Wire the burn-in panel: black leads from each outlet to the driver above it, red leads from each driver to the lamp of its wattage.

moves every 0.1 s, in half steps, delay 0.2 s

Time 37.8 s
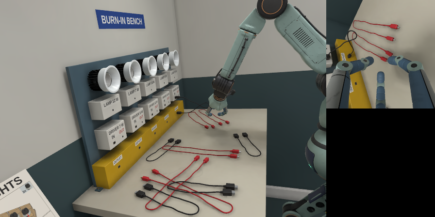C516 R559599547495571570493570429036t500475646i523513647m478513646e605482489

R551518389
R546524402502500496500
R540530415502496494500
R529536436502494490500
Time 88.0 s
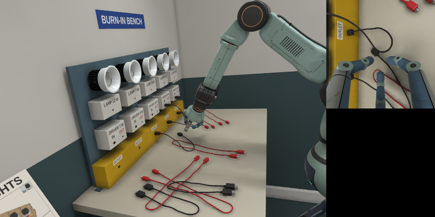C516 R520609536470575559538566435035t500475647i522512647m478513646e582491473

R482506507
R490502502
hold
hold
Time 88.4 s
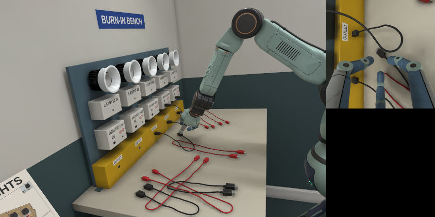C516 R515611538467570564532572438035t500475647i522512647m478513646e577496474

R499510508
R497518516
R496522520
R496522520
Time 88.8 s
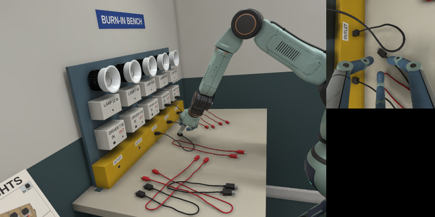C516 R514612539467569564532572438035t500475647i522512647m478513646e577497475

R495524517
R493526517
R490522518
R490514519
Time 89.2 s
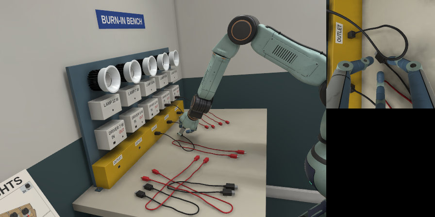C516 R513617543467570564532572438035t500475647i522512647m478513646e574501478

R490508519
R490504518
R493504512
R496504509t500506500i495497500m504498500
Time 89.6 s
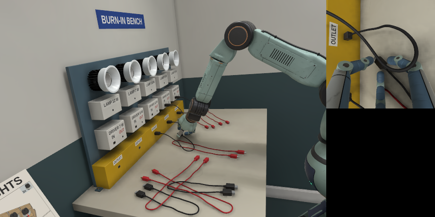C516 R511621547467570564532572438035t500475647i522512647m478513646e573506481

R498504506i495498500
R499506502t500506500i495498500m504498500
R500508500t500506500i495498500m504498501
R500508500t500506500i495498500m504499501
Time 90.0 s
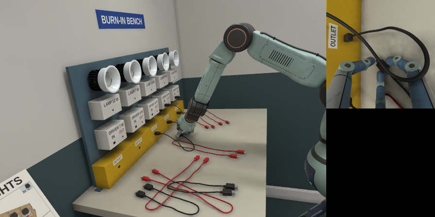C516 R510622549467570564532572438028t500479647i519510647m480511646e572507482

R500510500t500506500i499501500m500502501
R500512500t500506500m499503500
R499512502t500503498i494500498m506500498
R499512502t500509494i484495493m516495493
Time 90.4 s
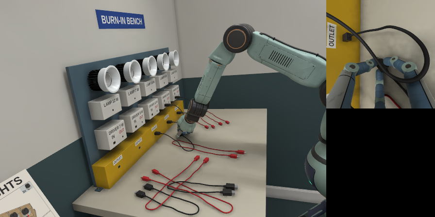C516 R510623549467569564532572438017t500486647i516506647m483506647e572508482

Rt500517488i474489484m526489485
Rt500521486i469488479m531488480
R500510500t500520488
Rt500518489
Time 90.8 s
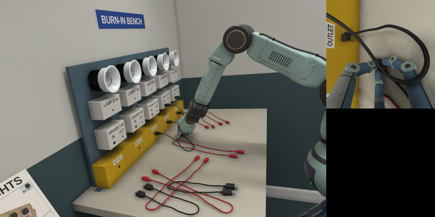C516 R509623549467569564532572438012t500489645i514503645m484504645e571508482

R500502500t500517490
R501494498
R498480490
R493466480t500513492i469488478m531489479
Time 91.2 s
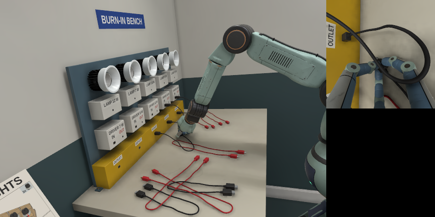C516 R509623549467569564532572439010t500492643i514503645m485504645e571508482

R493458471
R491460466t500515491i470487479m529488480
R490460463
R489464465
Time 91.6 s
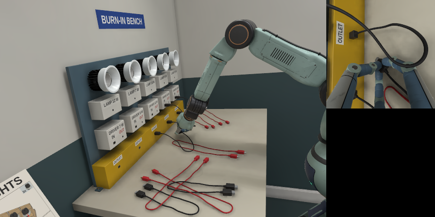C516 R508617545467569564532572438009t500494642i514504645m485504645e573503479

R492478477
hold
hold
hold
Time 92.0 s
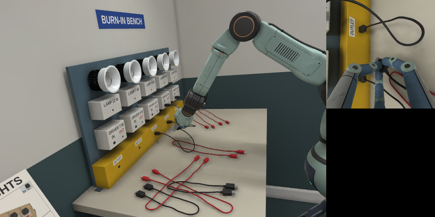C516 R506609539467569564532572438008t500494643i514504646m485504645e575498474

R500478494500498500500
R502456486498494499500
R501448483493490497500
R497452486487484495500
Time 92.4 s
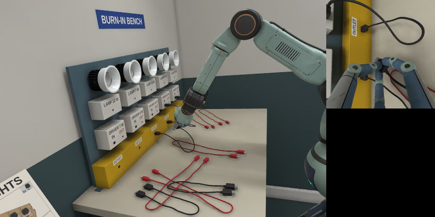C516 R506606538466570563533572439008t500494643i514504646m485504645e576497473

R493460486485478494500
R490464487486474496500
R489468491490470502500
R489472491493468506500
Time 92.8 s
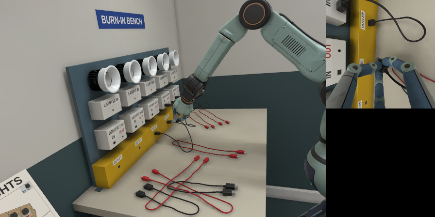C516 R505597534462576552544564437008t500495643i514504646m485505645e583489471

R484472491501464509500
R475470492509452515500
R473474491513452516500
R472482495515466517500
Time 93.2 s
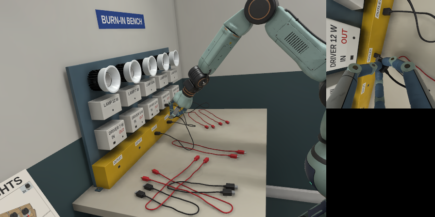C516 R501590531446575538556566449008t500495643i514504646m485505645e589485471

R469490502515478515500
R466498507514486513500
R467502510509492508500
R472502510507496505500
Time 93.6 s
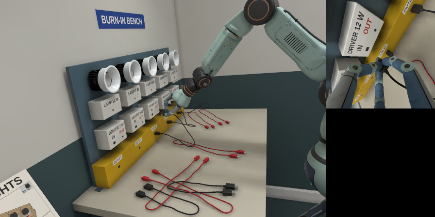C516 R494586531430564531557577471008t500495643i514504646m485505645e589486474

R482502507
hold
hold
hold
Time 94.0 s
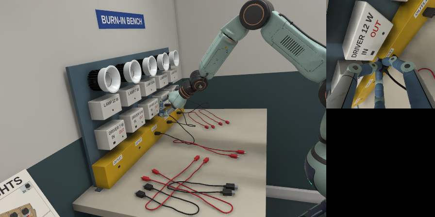C516 R489587533427561531556579475008t500495643i514504646m485505645e586489476

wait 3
R492500503
R484500506
R484500506
R484502506501500498500
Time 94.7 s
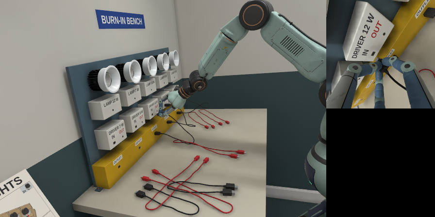C516 R488587533427561531555579475008t500495643i514504646m485505645e586490476

R484500506
R487500505
R490500504
R490500504
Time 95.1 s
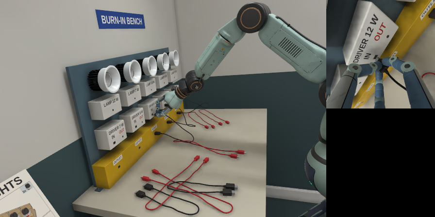C516 R484587534427561532556579476008t500495643i514504646m485505645e584492477

R490500504
R490500504
R487500505
R484502506
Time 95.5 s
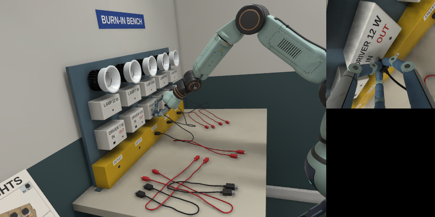C516 R483587535428561532556579476008t500495642i514504646m485505645e583493477

R482504507
R479504508
Rt500512492i469486477m529485479
Ri470486479m529486480
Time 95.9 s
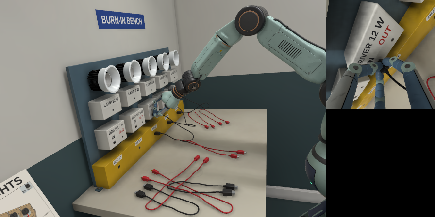C516 R481587536428561532556579476008t500496642i514505646m485506645e582494478

hold
hold
hold
R497504501
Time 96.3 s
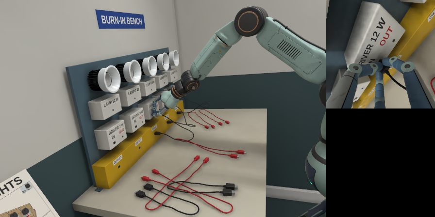C516 R480587536428561532556579476007t500497641i514505646m485505645e581495478

R503502499t500509494i476489485m523489486
R503502499t500503498i491496496m508497496
Rt500499500i501501500m499501500
Rt500498500i502502500m498502500
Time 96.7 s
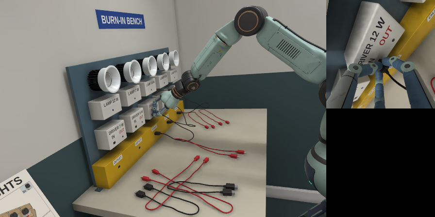C516 R481587536427561532556579476008t500496642i514504646m485505645e582494478

Rt500497500i503503500m497503500
hold
R500500500
Ri500501500m501499500
Rt500492501i503503500m498501500
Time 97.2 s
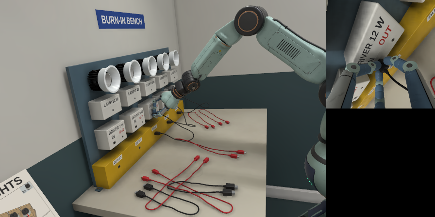C516 R481587536427561532556579476016t500492642i518506646m481508646e582494478

R505498498t500488503i504504500m498503501
R510494496t500487503i503504500m497504500
R518490493t500491503m498504501
R526486489t500494501i501502500
R535482484t500497501
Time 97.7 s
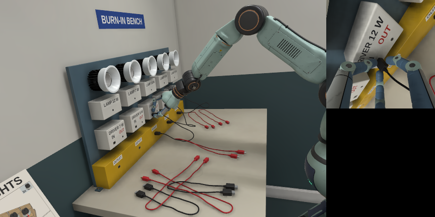C516 R482586536427561532556579476027t500481645i521510646m479510646e582493477

R542478479498500499500t500498501i501501500
R542484461495500496500
R538492440492500492500i500501500
R528504414488502486500
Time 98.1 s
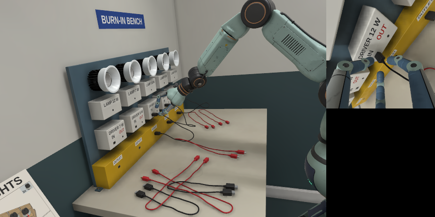C516 R489582532427561531556579475034t500476646i522512646m478512647e588487474

R518514395484504482500
R509524387484506482500
R503530384486508481500
R500532383488508482500
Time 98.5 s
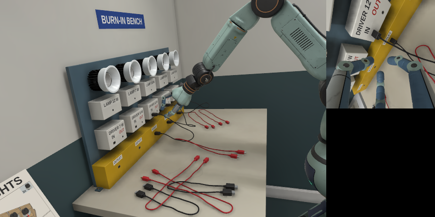C516 R495582518432568528561573470034t500475647i522513646m478512647e593481466

R500534383490508483500
R498536386495508485500
R496536386499508487500
R494536387502506490500
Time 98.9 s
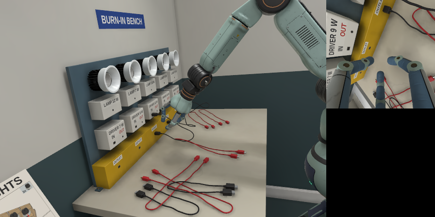C516 R496588490445580525568560458034t500475647i522513646m478512647e592479458

R493536388505506493500
R491538388506506496500
R489538389508506501500
R486538390510506507500
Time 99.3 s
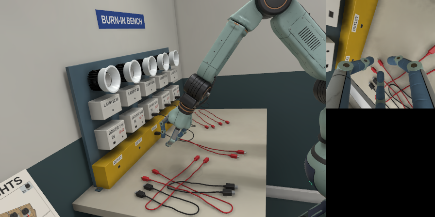C516 R494596466452583529570556456034t500475647i522513646m478512647e585482448

R482538393512504512500
R480536404510504513500
R475534420506504516500
R473530441505502515500
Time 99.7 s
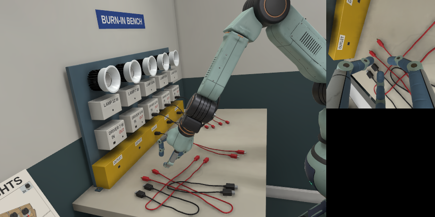C516 R491604442450578538565563458034t500475647i522513646m478512647e576490436

R473524460503502512500
R475516481501502507500
R480508496500502504500
R488504502
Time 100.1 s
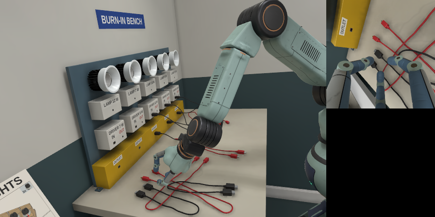C516 R485610428444571543557571459034t500475647i522513646m478512647e569498426

hold
hold
hold
R482502516
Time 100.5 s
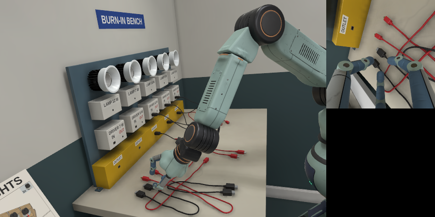C516 R482612428443569544556572459034t500475647i522513646m478512647e567501425

R464506533
R458508539
R461510536
R478520521
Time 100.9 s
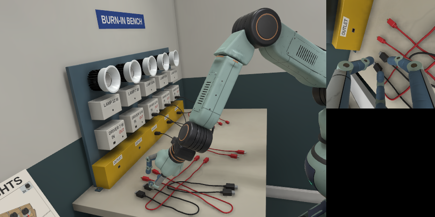C516 R477612432443569544556572459034t500475647i522513646m478512647e566503427

R493530506
R498532499
R500526500
R500518500
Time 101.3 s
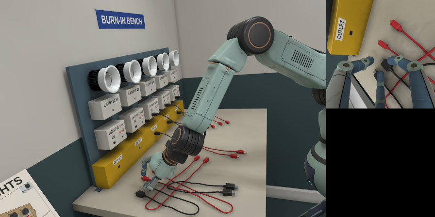C516 R473618436443570544556572459034t500475647i522513646m478512647e562507429

R500514500t500505500i496498500m505498500
R500510500
R500508500t500506500i496498500m505497500
R500506500t500506500i496498500m505497500
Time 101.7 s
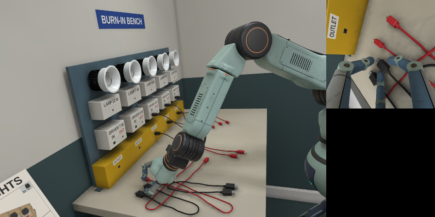C516 R473621436443569544556572459030t500477647i520512646m480511647e560510428

R500508500t500505500i496498501m505498500
R500508500t500506500i499500501m501500500
R500510500t500506500i501503501
R499512502t500502499i497502499m503501499
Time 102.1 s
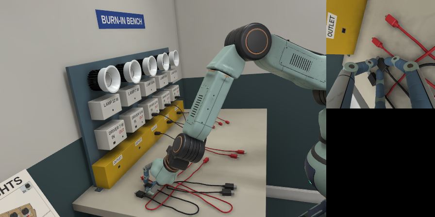C516 R473622436443569544556572458019t500484647i517507647m484507647e560511428

R499512502t500506497i489498496m511497496
Rt500514491i478492489m522491488
Rt500522486i470487480m531486479
Ri469487479m531487478
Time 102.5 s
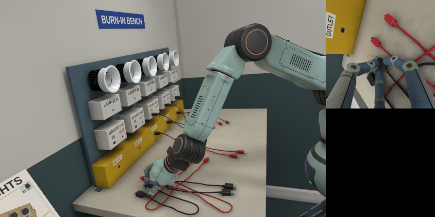C516 R473623436442569544556572459014t500488646i516504645m485504646e559511428

Ri470488480
R500502500m530488479
R500492500
R503482499
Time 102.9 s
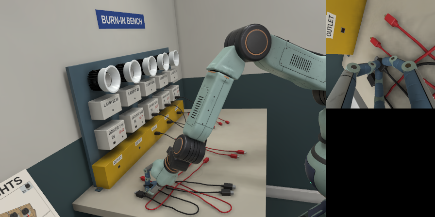C516 R473623436442569544555572459010t500491644i515503645m486503645e559512428

R508472497
R518468493
R526470489
R531472487
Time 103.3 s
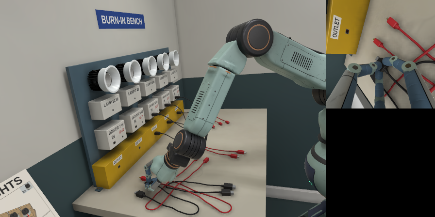C516 R474618436442569543556572459008t500495642i515504645m486504646e561509428

R534474486
R530474486
R524474489
R516478494
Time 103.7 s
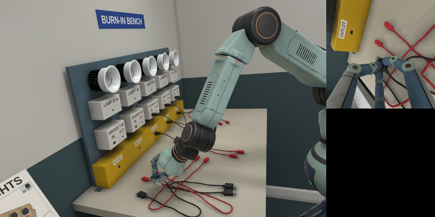C516 R481612433442569543556572459008t500495642i515504645m486504646e566502427

R510482498
R505492498
hold
R500500500
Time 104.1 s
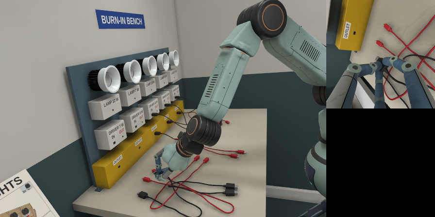C516 R484608431442569543556572459008t500495642i515504645m486504646e570497427

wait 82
Rt500514491
hold
hold
hold
hold
hold
hold
R502488516499502502500
R502476536500502504500
